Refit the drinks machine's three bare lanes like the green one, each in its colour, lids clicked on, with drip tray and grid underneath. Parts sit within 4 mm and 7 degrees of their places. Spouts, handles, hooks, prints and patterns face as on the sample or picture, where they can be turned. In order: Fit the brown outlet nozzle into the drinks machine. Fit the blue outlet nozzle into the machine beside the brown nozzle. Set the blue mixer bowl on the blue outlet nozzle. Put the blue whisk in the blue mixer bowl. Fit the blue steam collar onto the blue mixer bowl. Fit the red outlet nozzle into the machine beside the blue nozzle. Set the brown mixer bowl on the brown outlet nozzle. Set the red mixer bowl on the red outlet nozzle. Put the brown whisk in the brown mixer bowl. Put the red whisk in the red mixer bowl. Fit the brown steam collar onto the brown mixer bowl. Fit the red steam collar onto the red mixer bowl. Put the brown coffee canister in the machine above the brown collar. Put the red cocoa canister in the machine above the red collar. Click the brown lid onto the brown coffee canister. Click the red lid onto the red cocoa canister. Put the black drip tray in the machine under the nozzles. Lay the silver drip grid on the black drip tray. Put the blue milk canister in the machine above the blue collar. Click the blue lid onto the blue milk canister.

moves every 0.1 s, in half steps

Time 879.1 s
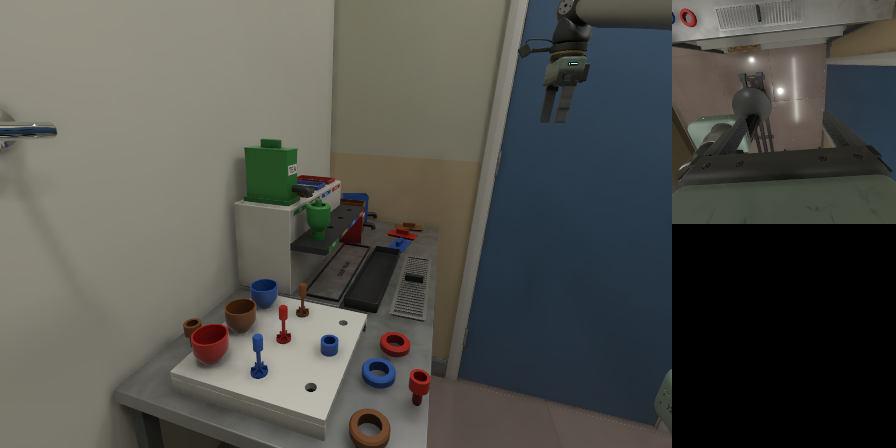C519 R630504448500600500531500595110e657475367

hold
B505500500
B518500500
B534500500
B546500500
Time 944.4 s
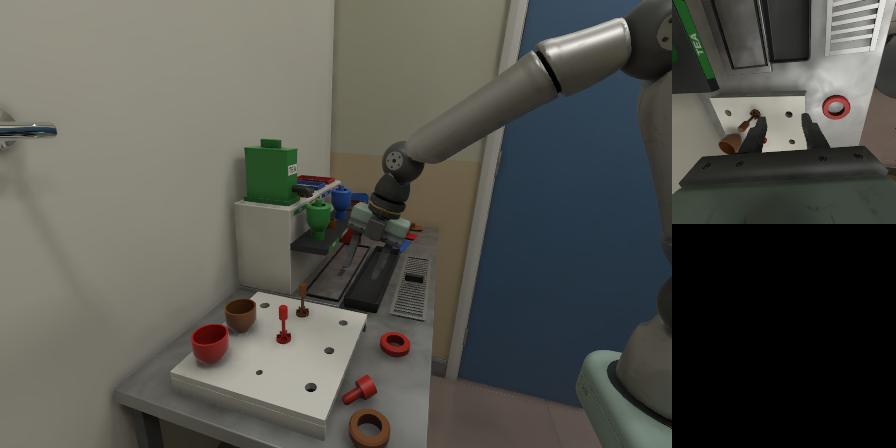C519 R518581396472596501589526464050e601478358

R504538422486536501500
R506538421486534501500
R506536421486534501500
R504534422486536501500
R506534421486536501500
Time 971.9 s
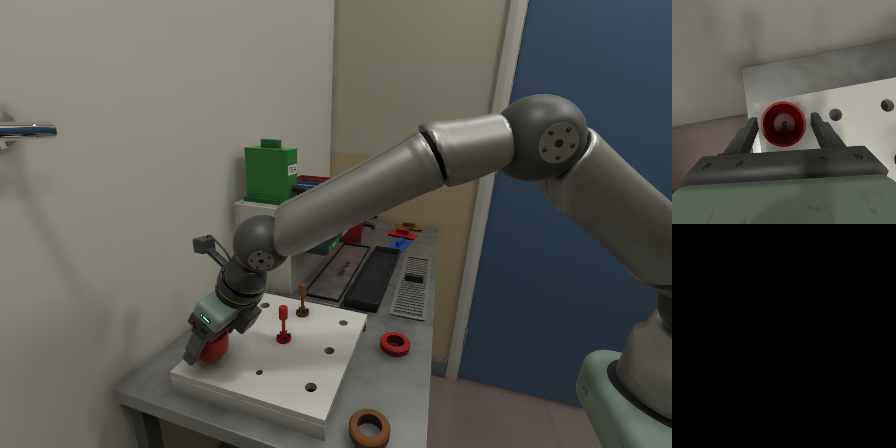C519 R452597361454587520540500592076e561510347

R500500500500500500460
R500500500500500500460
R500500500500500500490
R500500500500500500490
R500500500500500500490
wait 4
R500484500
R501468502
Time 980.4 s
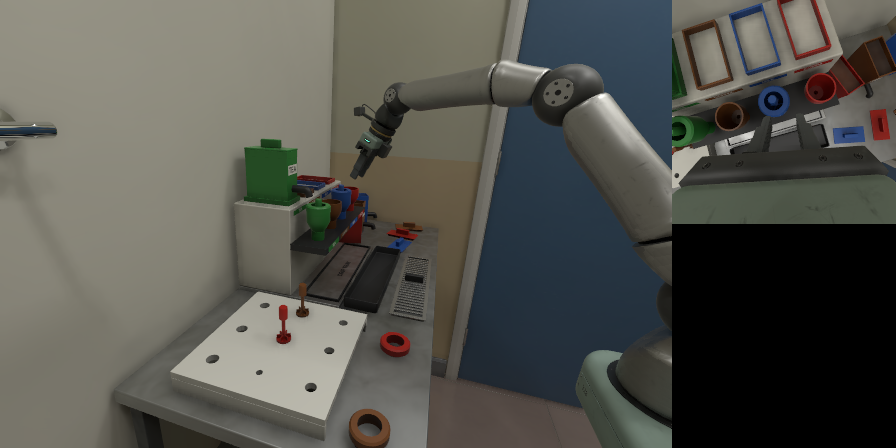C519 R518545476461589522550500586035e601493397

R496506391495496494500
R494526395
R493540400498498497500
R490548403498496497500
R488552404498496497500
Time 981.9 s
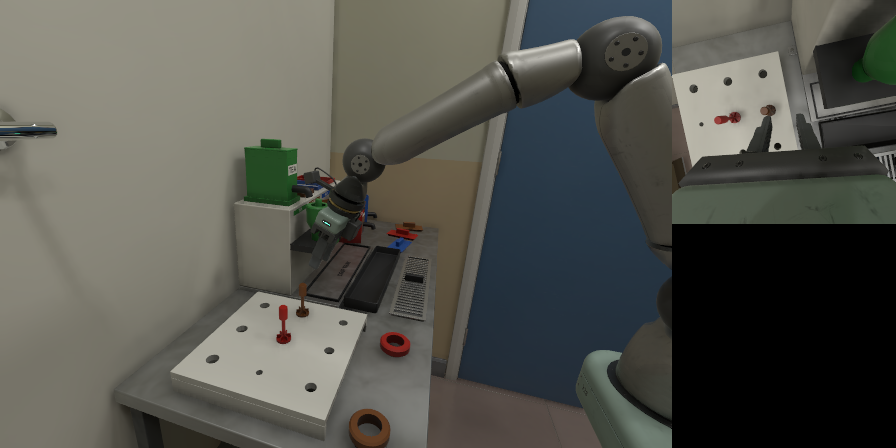C519 R494578400466593515541500591035e593484368

R453520458
R471512474500498500500
R487506490
R495500496
hold
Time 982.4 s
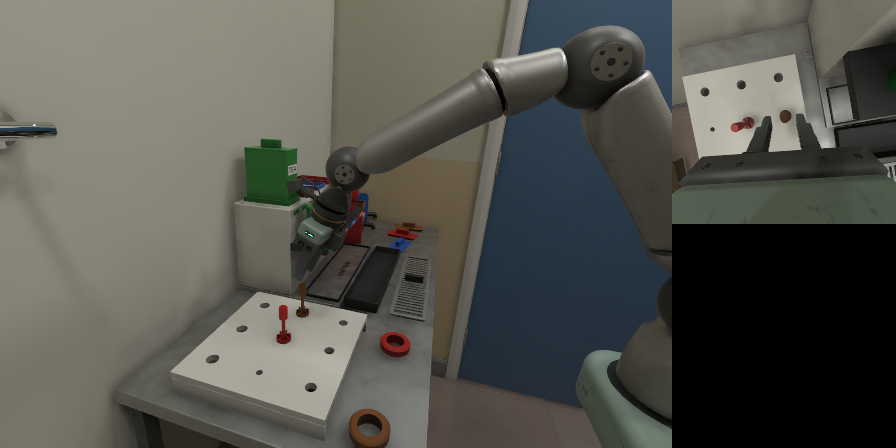C519 R488581395466593515540500592035e587487366

hold
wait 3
R500512500
R500524503
R497536502
R497542502
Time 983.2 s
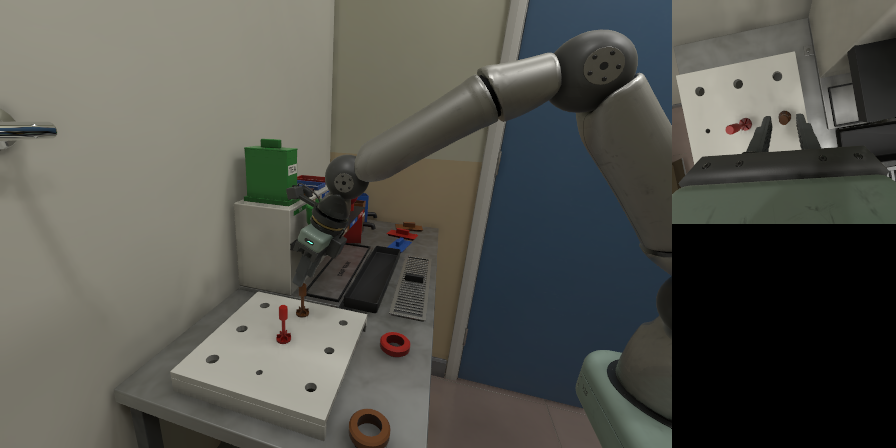C519 R488585396466593515540500592035e585489367

R497538502
R498528501
R500514500
hold
hold
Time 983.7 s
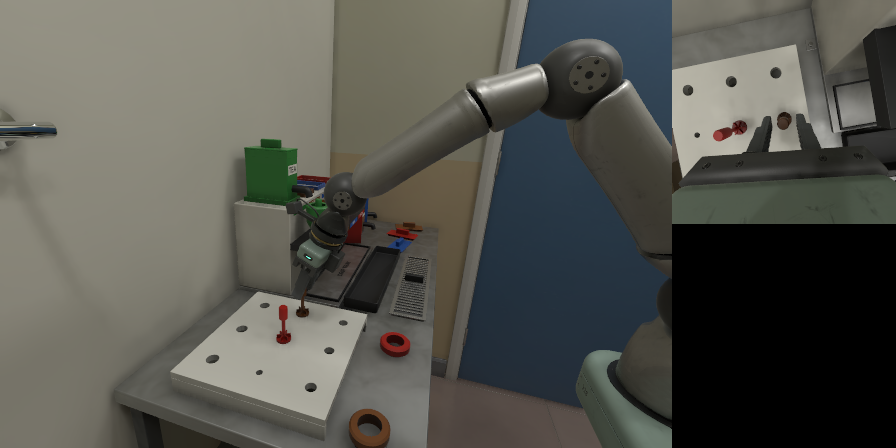C519 R487592396466593515540500592035e583491367

R500500500500500500465
hold
hold
hold
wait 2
R500488500
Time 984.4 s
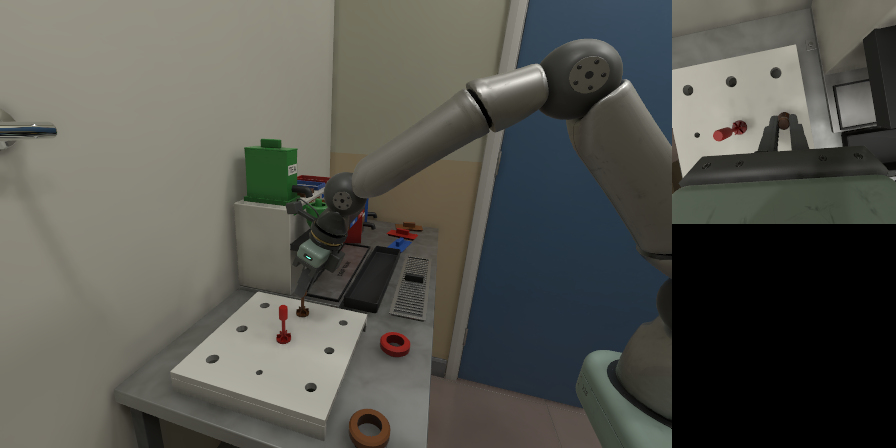C519 R487592396466593515540500592015e583491367

R500472500
R501450502
R502432509
R506418521
R511412532
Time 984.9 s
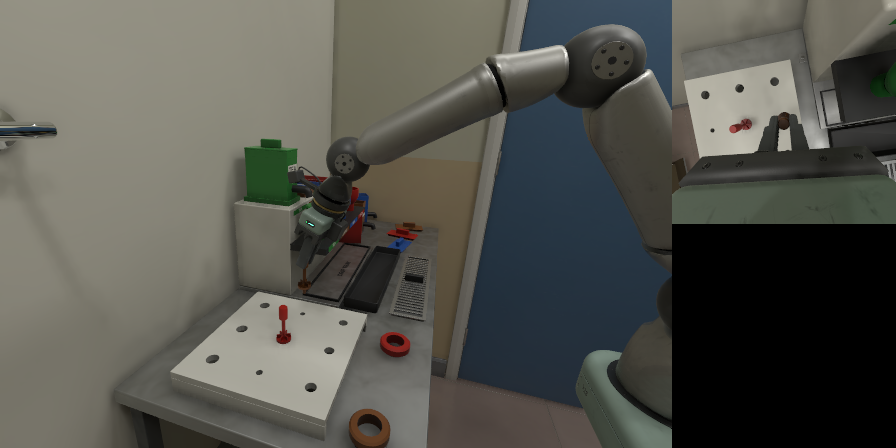C519 R488577398466593515540500592015e588487367

R515408536499498498500
R516406541
R514408545
R515412546
R515416554499498498500
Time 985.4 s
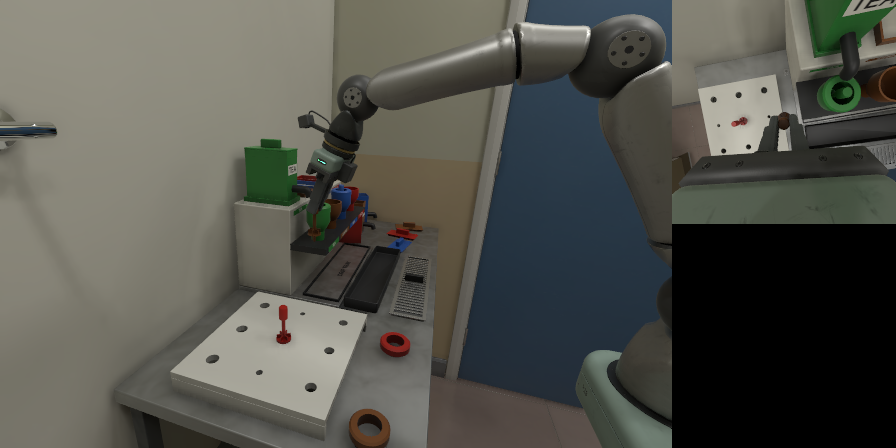C519 R493549411466593514539500592015e596483369

R516420561
R516430571497500500500
R518438577
R516450585
R516464591500500500500
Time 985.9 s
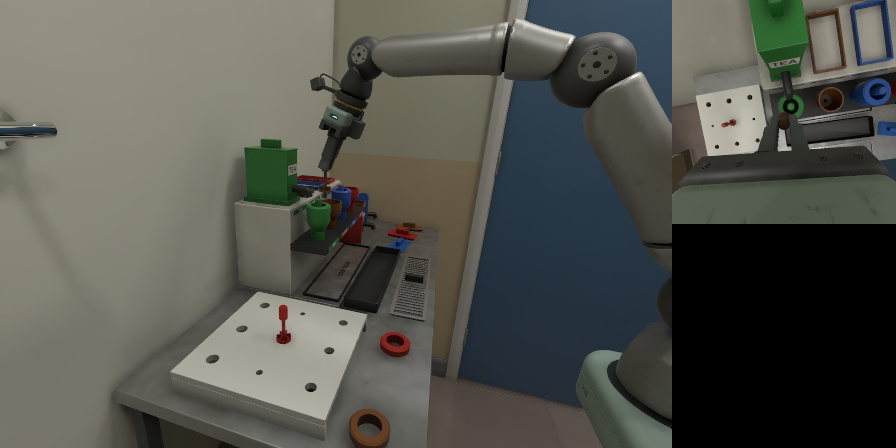C519 R497532432467593513539501592015e595486378

R515490596
R512514596501502502500
R508534587
R505542574504502502500
R503536550
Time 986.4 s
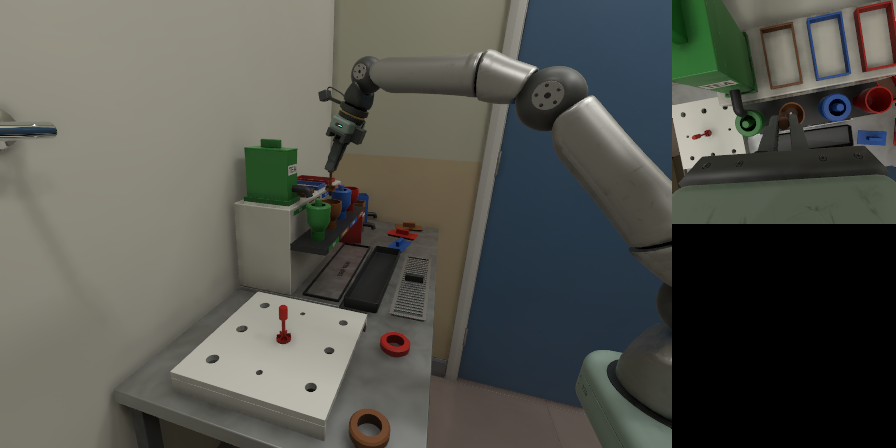C519 R500538455466593514540500592015e590495390

R502522529
R500508513
hold
R502500499
hold
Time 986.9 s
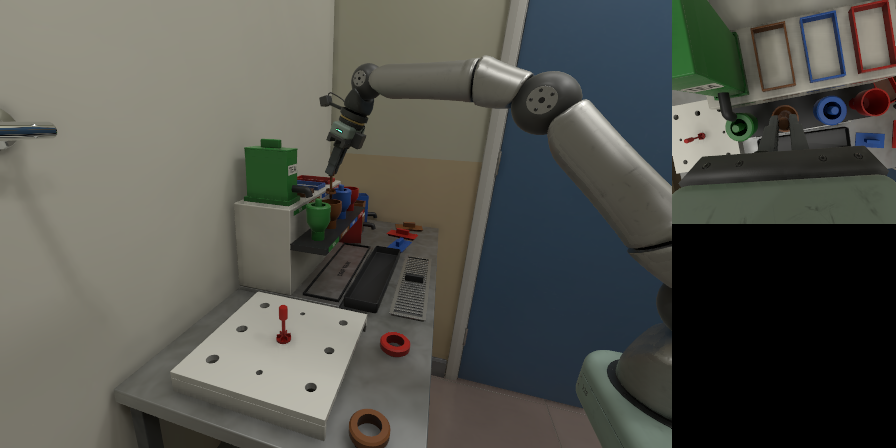C519 R500540457466593515540500592015e590497392

R500500500
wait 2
R502502499501500502500
R502506499
R502516499
R500528500
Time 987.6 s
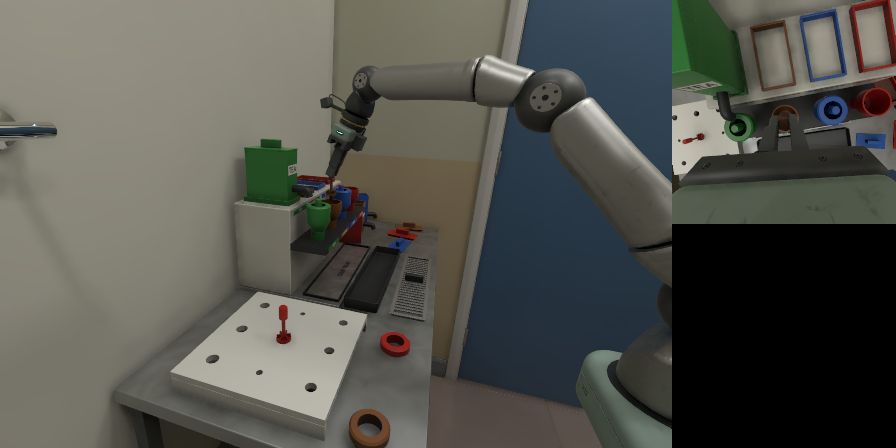C519 R500542457465593515540500592015e591496392

R500544500
R500556500
R500556500
R500546500
R500534500
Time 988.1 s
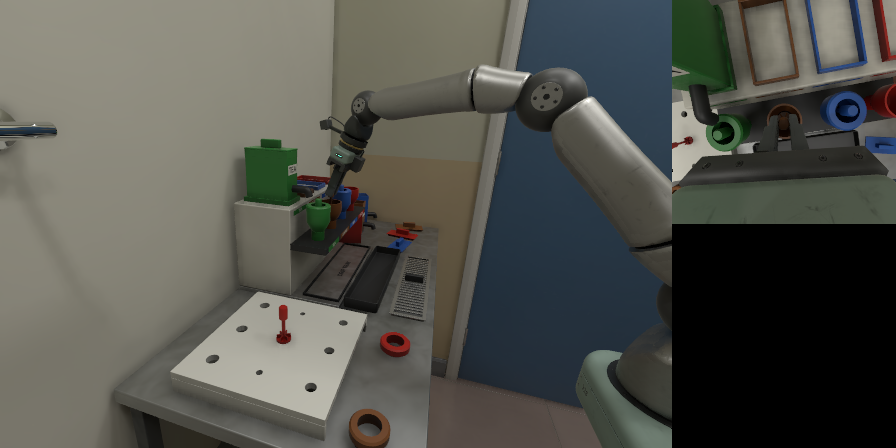C519 R500555457465593515540500592015e591496392

R500526500
hold
hold
R500510500
R500504500
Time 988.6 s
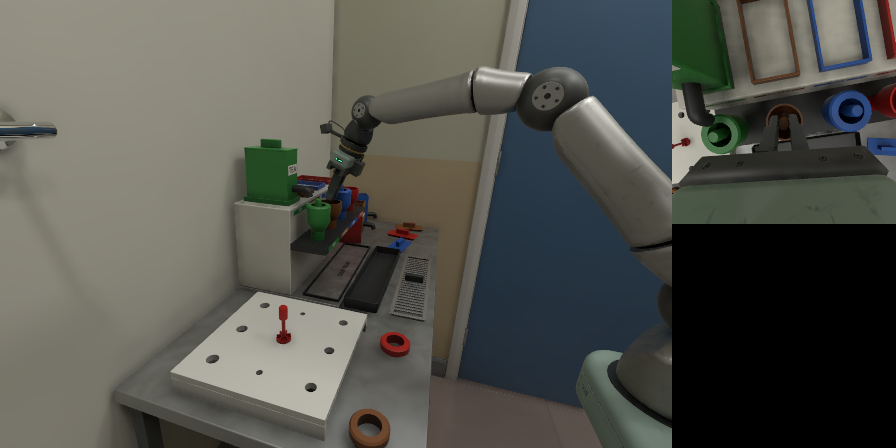C519 R500556457465592516540500592015e591496392

hold
R500502500
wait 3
R500502500499502498514
hold
R500500500500500500500
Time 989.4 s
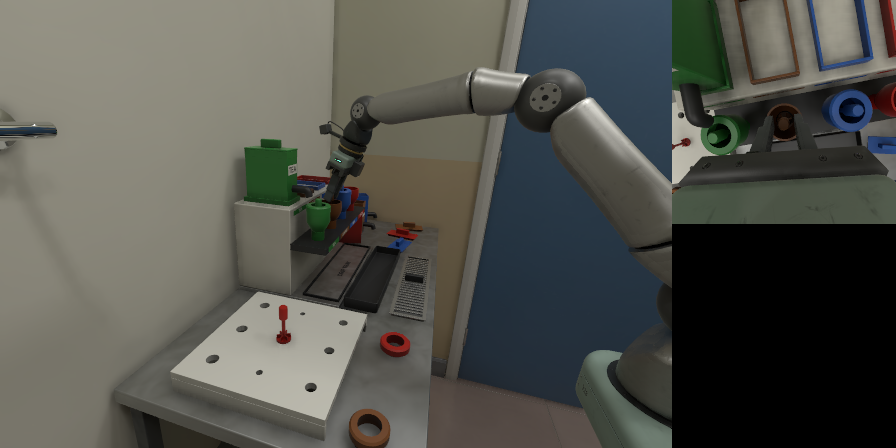C519 R500557457466593515541500591029e591496392

hold
hold
hold
R504488499
R508472497
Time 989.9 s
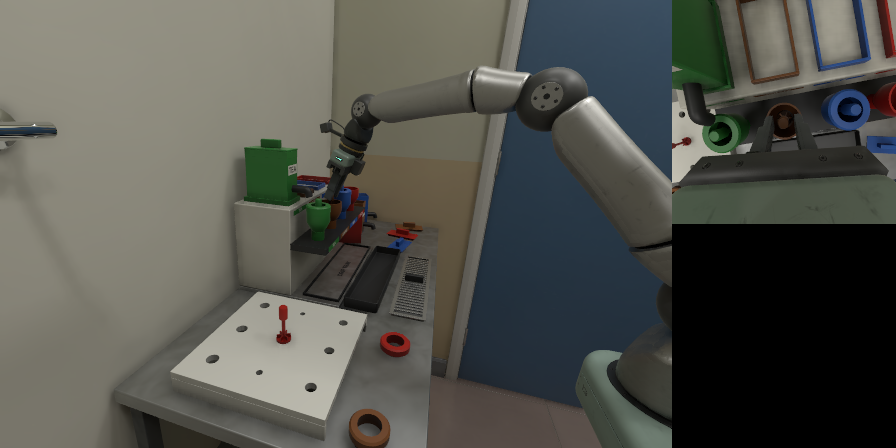C519 R501555457466593515540500591029e591496392

R510454490
R509446478501500502500
R502462453502500503500
R494484429502500506500
R488502411502500506500
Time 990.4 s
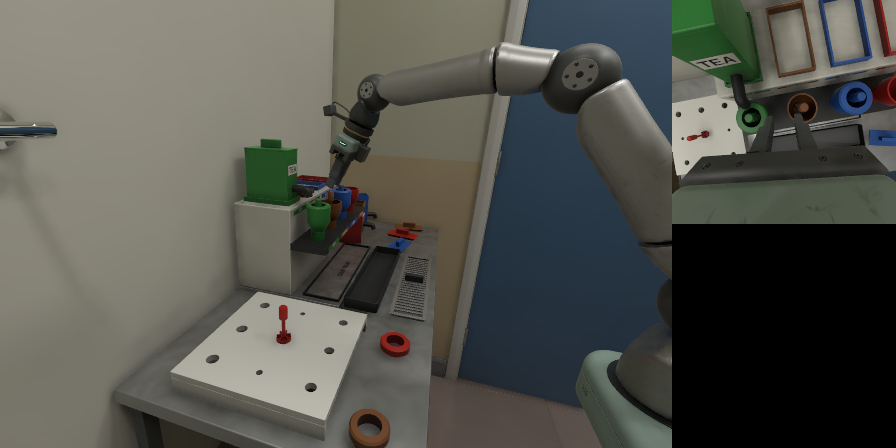C519 R501546445462591517540500591029e596488384

R487512402503500508506
R483520398506502508500
R480528400505504506500
R477534402505504506500
R478540407506504505500
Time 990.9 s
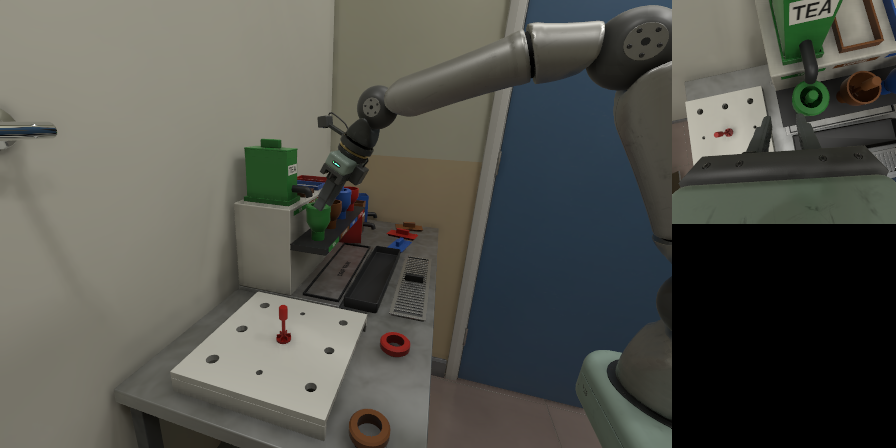C519 R496553417457587522543498590035e601480369

R476542408506504505500
R474544409505504506500
R473548410503502508500
R473552410503500508500
R471556414502498509500e477508472
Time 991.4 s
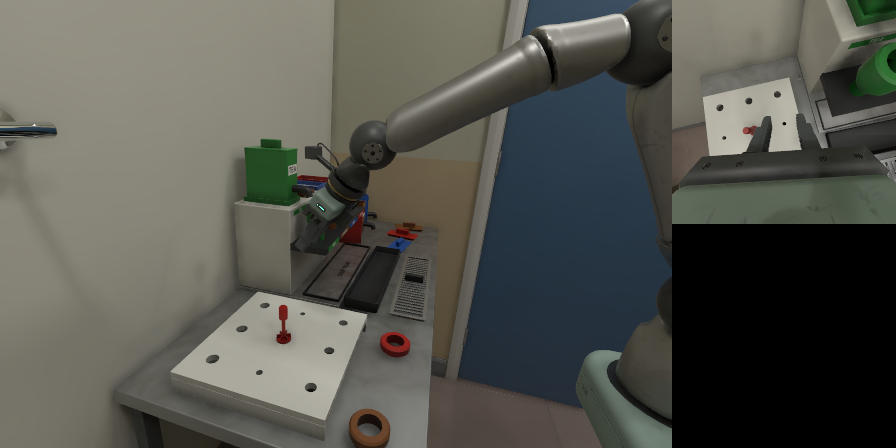C519 R489566393452583527545497589035e598480358

R470558417503494510500
R472556426502494509500
R474552432500494507500
R480540453500496507500
R487524470499496506500
